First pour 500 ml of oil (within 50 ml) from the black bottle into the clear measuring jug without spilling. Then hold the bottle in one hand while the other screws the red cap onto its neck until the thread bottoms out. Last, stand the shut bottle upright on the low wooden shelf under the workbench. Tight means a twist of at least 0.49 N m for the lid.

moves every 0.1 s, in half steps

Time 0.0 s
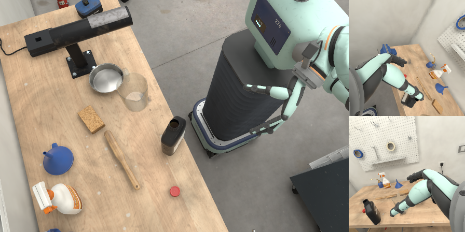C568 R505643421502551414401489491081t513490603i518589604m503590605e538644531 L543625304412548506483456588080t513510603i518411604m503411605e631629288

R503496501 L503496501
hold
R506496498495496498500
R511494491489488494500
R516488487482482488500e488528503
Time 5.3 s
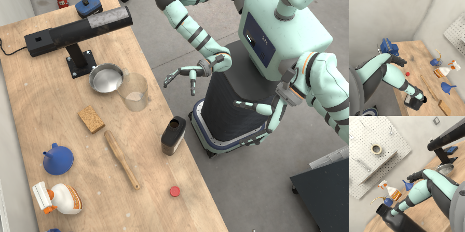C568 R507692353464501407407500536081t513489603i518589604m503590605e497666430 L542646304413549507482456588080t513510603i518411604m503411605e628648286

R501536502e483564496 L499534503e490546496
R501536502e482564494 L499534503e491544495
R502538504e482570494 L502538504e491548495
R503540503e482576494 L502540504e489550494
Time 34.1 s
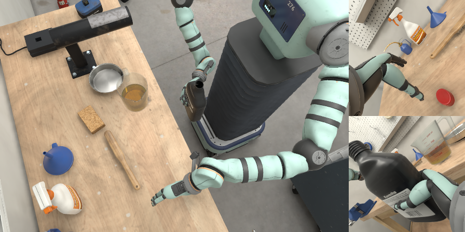C568 R523732360520500402402502480051t510504605i518566605m504567605e511683450 L498719267486598489590517541080t513510603i518411604m503410605e599673291

Rt507543490 L533570523523476473500
L526550520518482480500
L519528514510488487500
L510510509503496492500
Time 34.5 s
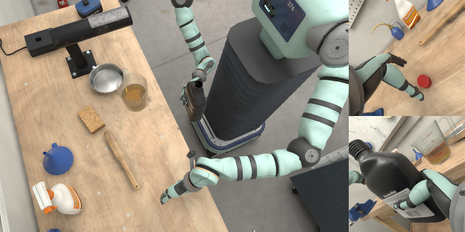C568 R523732360520500402402502480051t511504605i518566605m504567605e511683450 L503729271499600500585501553080t513510603i518411604m503410605e597677294

hold
L501496502500500500500
hold
hold
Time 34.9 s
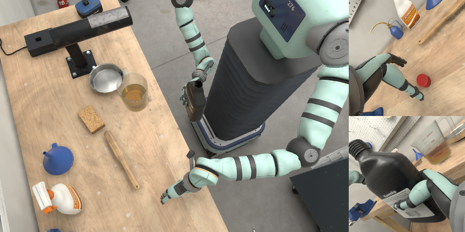C568 R523732360520500402402502480051t512504605i518566605m504567605e511683450 L503730271500600500585500553080t513510603i518411604m503410605e596677294

hold
hold
L504492505
L505490507
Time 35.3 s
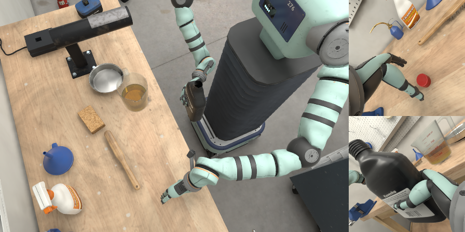C568 R523732360520500402402502480051t512504605i518566605m504567605e511683450 L504729271500600500585500553080t513510603i518411604m503410605e597677294

hold
hold
L502500504m500501500
L502516506t500494501i500506501m500506500
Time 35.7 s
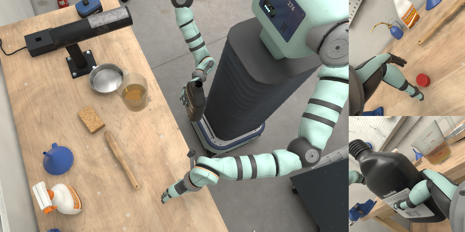C568 R523732360520500402402502480051t512504605i518566605m504567605e511683450 L504730271500600500585500553080t513510603i518411604m503411605e597677294

L503532507t500489501i500511501m500512500
L503544507t500492501i500512501m500512500
L502548506t500495500i500504500m500505500
L502540504t500497500
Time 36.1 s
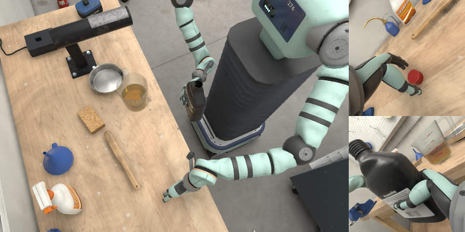C568 R523732359520500402402502480051t512504605i518566605m504567605e511683450 L504740272500600500585500553065t513500605i518423606m504422605e596681296

L502528504t500489501i500506501m500503500
L503512503t500498500i500501500m500502500
Lt500490500i500506500m500504500
Lt501476497i500515499m500509499
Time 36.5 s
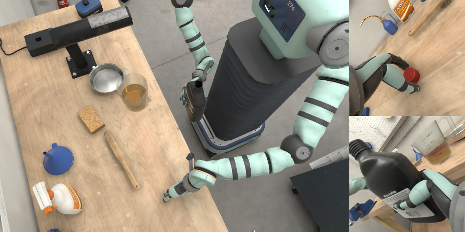C568 R523732360520500402402502480051t512504605i518566605m504567605e511683450 L504744272500600500585500553052t513491605i518427606m504425605e595683298

Lt500499500i500500499m500501500
Lt500504499i500498499m500501500
Lt500507500i500497500m500505501
Lt500502500m500505500
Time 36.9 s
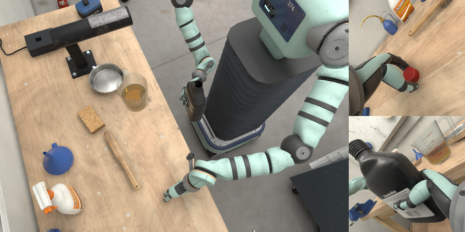C568 R523732360520500402402502480051t512504605i518566605m504567605e511683450 L504744272500600500585500553047t513489604i518429605m504431605e595683298

Lm500505500
L502496504m500505500
Lm500505500
Lm500505500
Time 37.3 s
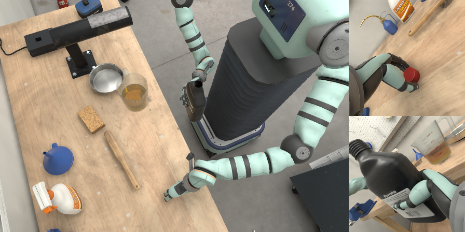C568 R523732360520500402402502480051t512504605i518566605m504567605e511683450 L504744272500600500585500553044t513490605i518430606m504436605e595683298

Lm500505500
Lm500505500
Lm500505500
Lm500505500
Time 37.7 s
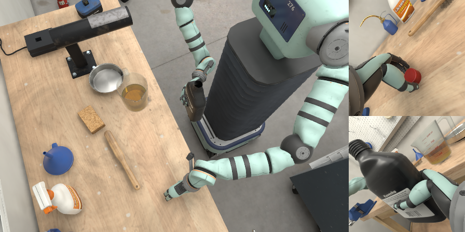C568 R523732360520500402402502480051t512504605i518566605m504567605e511683450 L504744272500600500585500553041t513490605i518430606m504443605e595683298

Lm500505500
Lt500492499i500504500m500502499
Lt501474495i500515498m500506497
Lt503461487i499525494m500511494
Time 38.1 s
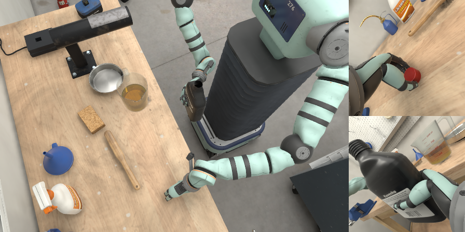C568 R523732360520500402402502480051t512504605i518566605m504567605e511683450 L504744272500600500585500553031t514484604i518438605m503441606e595683298

Lt503462485i499523493m501516492
Lt503461483i499524492m501523491
Lt502464486i500522494m501522492
Lt501471490i500517495m501519493
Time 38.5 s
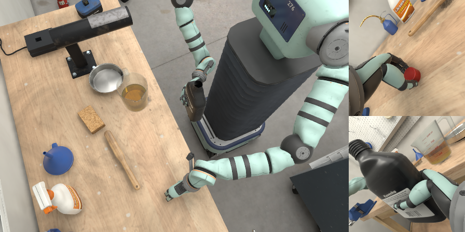C568 R523732360520500402402502480051t512504605i518566605m504567605e511683450 L504744272500600500585500553030t514484605i517439605m502443606e595683298

Lt500471490i501515496m502517493
hold
hold
Lt500484496i499507498m501509497
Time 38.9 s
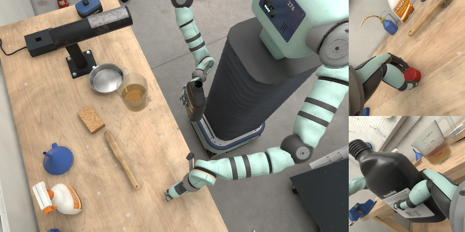C568 R523732360520500402402502480051t512504605i518566605m504567605e511683450 L504744272500600500585500553030t514485605i518439605m502443606e595683298

Lt501500500i499500500m500501500
Lt500501500i499499500m500499500
Lt500501500i500498500m500498500
Lt500501500i500498500m500498500
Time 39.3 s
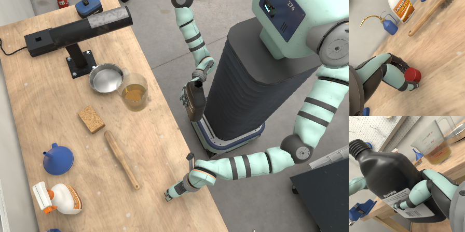C568 R523732360520500402402502480051t512504605i518566605m504567605e511683450 L504744272500600500585500553035t515487605i517437605m502441606e595683298

Lt500502500i500497500m500497500
Lt499505499i500493500m500490499
Lt499502500i500494501m501492499
Lt499500500i501498500m501495499
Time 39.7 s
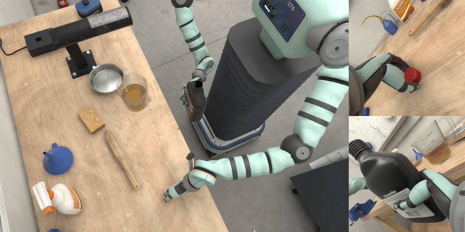C568 R523732360520500402402502480051t512504605i518566605m504567605e511683450 L504744272500600500585500553046t514491604i517431605m503433605e595683298

Lt499498500i501502500
Lt499498500
hold
hold
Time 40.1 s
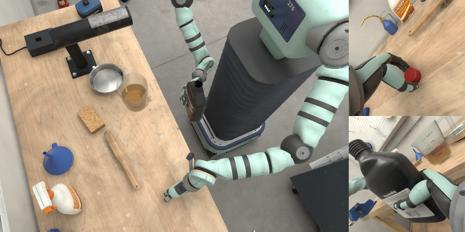C568 R523732360520500402402502480051t512504605i518566605m504567605e511683450 L504744272500600500585500553043t513489604i518433605m503433605e595683298

hold
L500496504
L499496509
L499496509
